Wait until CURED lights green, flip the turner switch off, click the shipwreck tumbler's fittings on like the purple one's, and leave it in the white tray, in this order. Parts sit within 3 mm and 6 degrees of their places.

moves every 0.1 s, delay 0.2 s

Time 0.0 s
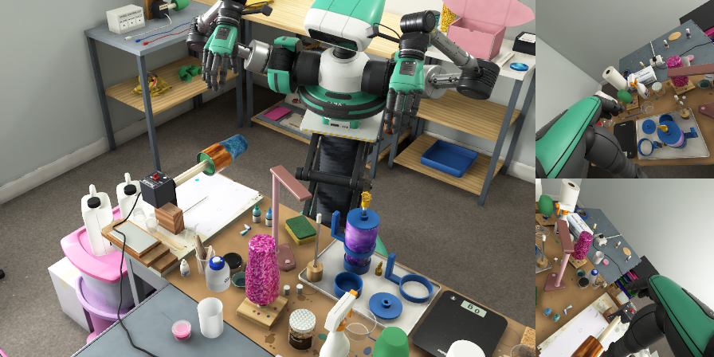C536 R472649574500600500468500405096t515488623i521606624m504606625r487607622l472604602e446649658 L576649521500600500532500595096t515512623i521394624m504394625r487393622l472396602e646651576

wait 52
R500497501 L500497501
R501490502e499499495 L501490502e495501496
R501482503499500500500e500494493 L501481503499500500500e492498494
R501475503e501487493 L501475502e490492496
R501472502e503483493 L501473502e488487497
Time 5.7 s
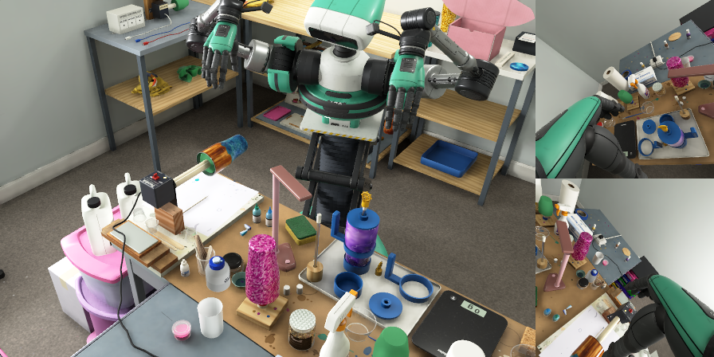C536 R472646574500600500468500405096t515488623i521606624m504606625r487607622l472604602e446649657 L576646522500600499532500595096t515512623i521394624m504394625r487393622l472396602e645651575

R501472501e504480495 L500472501e489484499
R500476500e504480497 L500476500e491483501
R500481499e503482499 L500481499e494485502
R500483499e502483500 L500483499e495486501
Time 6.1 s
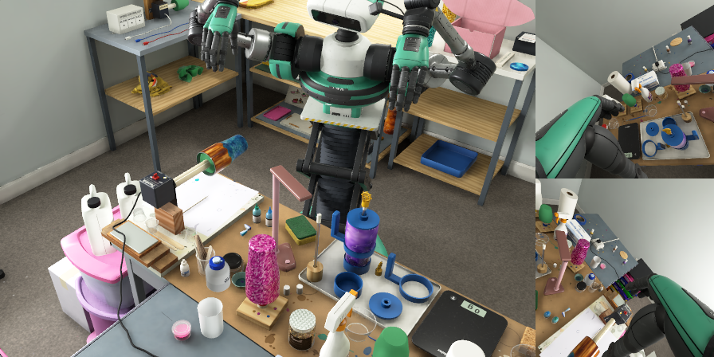C536 R472634575500600499468499405096t515488623i521606624m504606625r487607622l472604602e447642654 L576634523500600499532501595096t515512623i521394624m504394625r487393622l472396602e640645574

R500480499e503482499 L499480499e493485501
R500480499e503482499 L499480500e492485501
R500482499e503483498 L500482499e492487501
R499484499e502485499 L499484499e492489500
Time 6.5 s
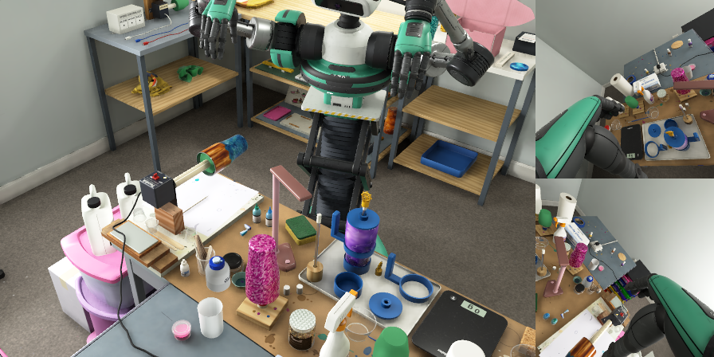C536 R472626574500600499468499405096t515488623i521606624m504606625r487607622l472604602e449634654 L576626522500600499532501595096t515512623i521394624m504394625r487393622l472396602e637639575

R499488498e501487500 L499489498501500500500e493492500
R499496498501500500500e500495499 L499497498e494500498
Re500500498 Le495504497
hold
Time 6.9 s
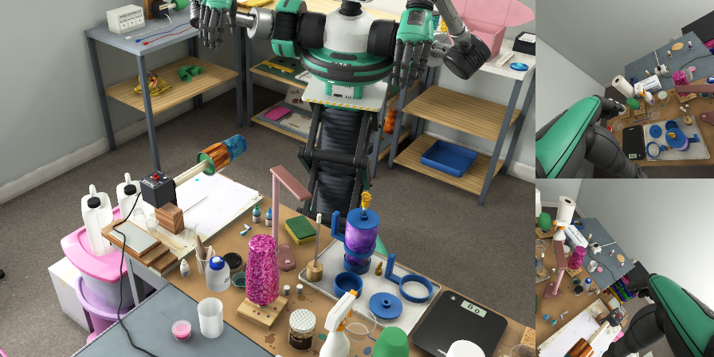C536 R472620574500600499468499405096t515488623i521606624m504606625r487607622l472604602e450628653 L576620522500600500532500595096t515512623i521394624m504394625r487393622l472396602e634634575

hold
hold
hold
B500499497
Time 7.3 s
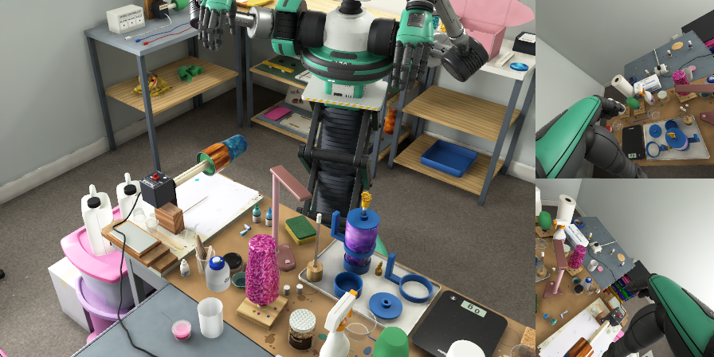C536 R472620573500600500468500405096t515488623i521606624m504606625r487607622l472604602e450628653 L576621521500600500532500595096t515512623i521394624m504394625r487393622l472396602e632635575

B500494487
B500485471
B499477455
B499470442
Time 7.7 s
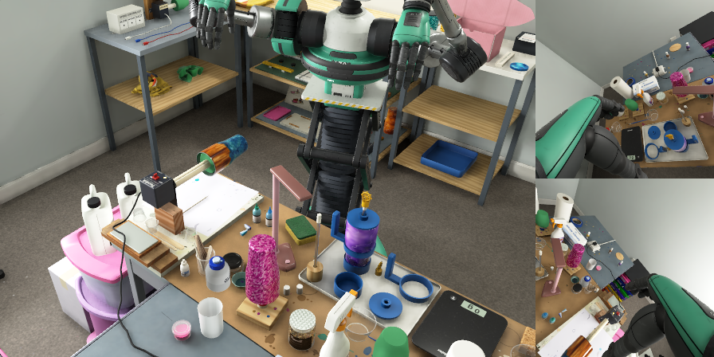C536 R469620576500600500466500406096t515488623i521606624m504606625r487607622l472604602e449628655 L572621521500600500534500594096t515512623i521394624m504394625r487393622l472396602e630635574

B498466434
B498465431
B498467433
B499471441
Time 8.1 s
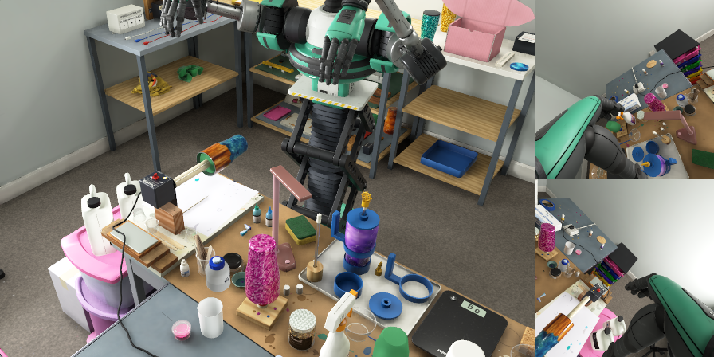C536 R441620600500600500450500413096t515488623i521606624m504606625r487607622l472604602e437628678 L533621529500600500550500587096t515512623i521394624m504394625r487393622l472396602e604635570

B499477453
B499485468
B500493484
hold
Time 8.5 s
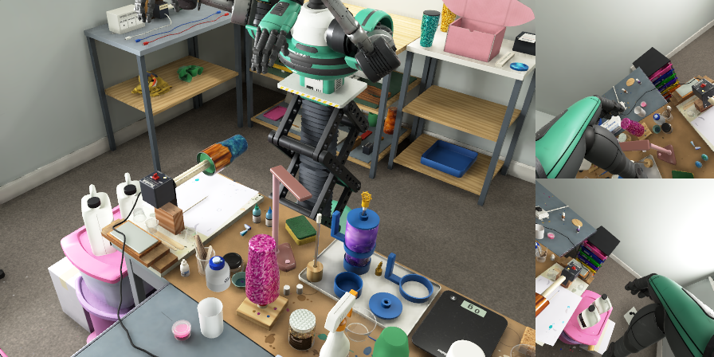C536 R420620627500600500437500422096t515488623i521606624m504606625r487607622l472604602e429628706 L500621541501600499563500578096t515512623i521394624m504394625r487393622l472396602e574635571

hold
hold
hold
hold
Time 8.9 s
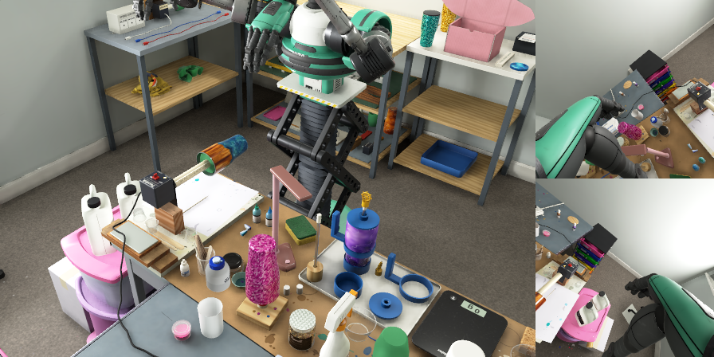C536 R420620628500600500436500423096t515488623i521606624m504606625r487607622l472604602e428628711 L498621542500600500564500577096t515512623i521394624m504394625r487393622l472396602e570635571

hold
hold
hold
hold
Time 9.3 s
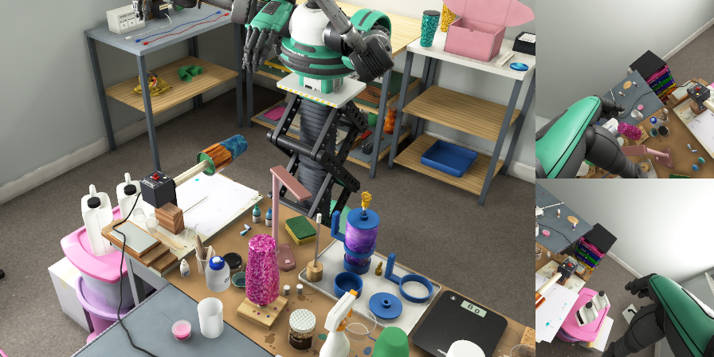C536 R419620629500600500436500423096t515488623i521606624m504606625r487607622l472604602e428628711 L497621542500600500564500577096t515512623i521394624m504394625r487393622l472396602e570635571

hold
Ri501500500r500495501
Rm501500500r500472499l501485506
Ri502500500m502500500r501440477l505454502
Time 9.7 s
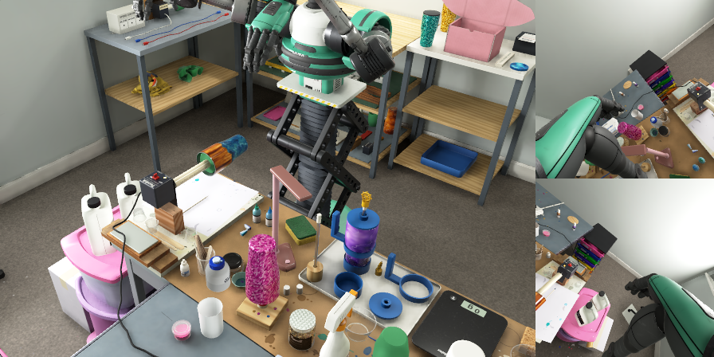C536 R420620629500600500436500423096t515488623i521606624m504606625r487607622l472604602e428628710 L498621542500600500564500577096t515512623i521394624m504394625r487393622l472396602e570635571

Rr502440452l507436478
Rr504464447l506451454
Rl504479458
Rr500500487l501499479
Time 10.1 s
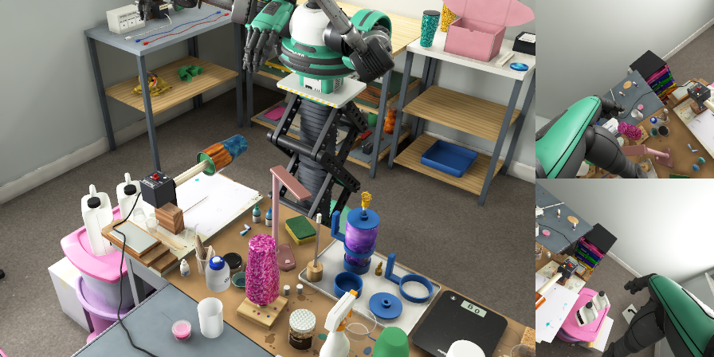C536 R420620629500600500436500423096t515488623i523606624m506606625r490540580l478540585e428628710 L498621542500600500564500577096t515512623i521394624m504394625r487393622l472396602e570635571

Rr500501497l500501493
Rr500500499l500501497
L500501500
Rl501500498 L498504501502499502500
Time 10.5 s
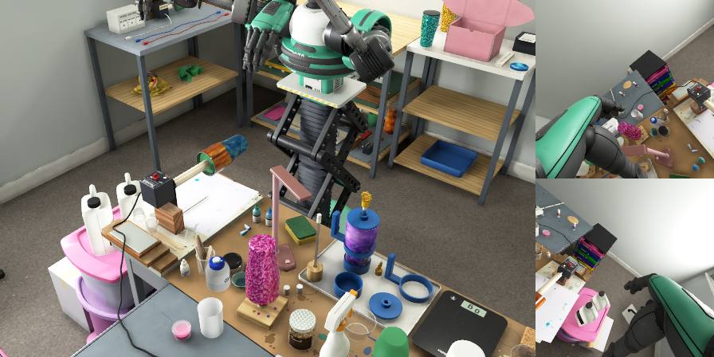C536 R420620629500600500436500423096t515488623i523606624m506606625r490540567l478538562e428628710 L498621542500600500564500577096t515512623i521394624m504394625r487393622l472396602e570635571

Rl501500499 L496510503505497505500e508505497
Re500501500 L494517506509496509500e517508496
L493525510513494511500e522512495
L492529516518492513500e528514496
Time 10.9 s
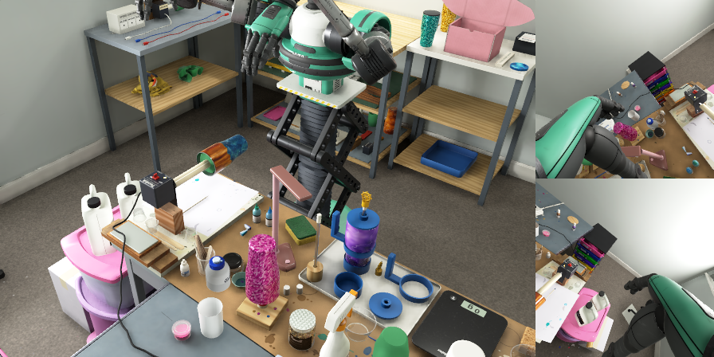C536 R420621629500600500436500423096t515488623i523606624m506606625r490540566l479539560e428628710 L496624543495600504562500578096t515512623i521394624m504394625r487393622l472396602e571636570

L493540522524490513500e532518496
L495543528530488512500e536518498
L498546533537485510500e537518500
L501546539542482508500e539517503
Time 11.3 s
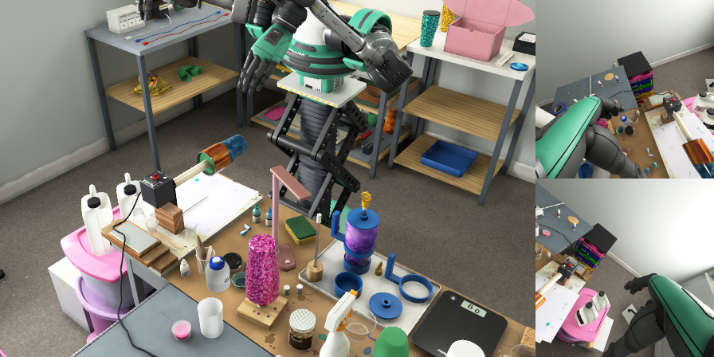C536 R420620629500600500436500423096t515488623i523606624m506606625r490540566l479539560e428628710 L492640554473590535552483584096t515512623i521394624m504394625r487393622l472396602e586644568

L506545542546479505500e541516506
L511540544548478501500e542513509
L514536542549477497500e537511510
L514530538547477494500e534508511
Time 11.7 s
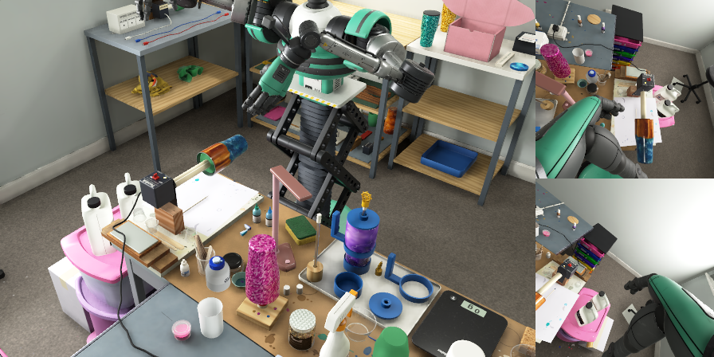C536 R419620629500600500436500423096t515488623i523606624m506606625r490540566l479539560e428628710 L492656570453557567534442574096t515512623i521394624m504394625r487393622l472396602e598649570

L513525532544478492500e531506512
L512519526538481492500e527503512
L511514520531484492500
L508510514523489493500
